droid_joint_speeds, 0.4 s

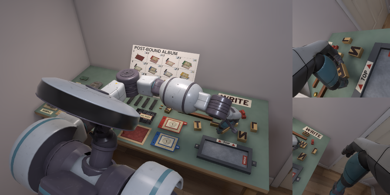R joints 80 87 -7 109 -93 90 -161, 605 -558 300, 0 0 -100, 100 0 0, 119, tips 21 -14 152, 30 130 154, 6 130 155. L joints 123 3 -86 101 48 -90 65, 678 -274 51, 12 17 -98, -89 45 -3, 46, tips 21 -23 153, 30 -89 155, 6 -90 155. Torso joints 274. Camera -74 -317 817, 65 42 -64, 50 -86 -6

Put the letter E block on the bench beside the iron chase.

[0.01, -0.01, 0.00, 0.00, -0.01, 0.01, 0.00, 0.00, 0.000, 0.000, 0.000, 0.000, 0.000, 0.000, 0.000, 0.000, 0.000, -0.04, 0.03, -0.01, 0.02, -0.03, 0.09, -0.03, 0.74, -0.004, -0.002, 0.000, 0.000, 0.000, 0.000, 0.000, 0.000, 0.000, 0.000]
